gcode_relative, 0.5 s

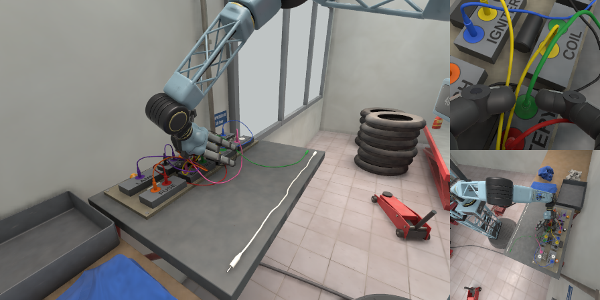R 793 -89 63, 10 -69 -71, -99 -15 0, 19, tips 0 -22 158, 30 116 165, 0 20 159, -30 118 162. Base. Camera 416 526 378, 39 -84 -39, -92 -40 -5

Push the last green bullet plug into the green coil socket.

G91 G1 X-0.8 Y7.7 Z19.3 A8.9 B1.3 C0.2 S22.9
M100 (thumb) 0.0 2.4 -0.1
M100 (index) 0.0 4.4 -3.4
M100 (middle) 0.0 -2.7 0.6
M100 (ring) 0.0 3.2 -2.7
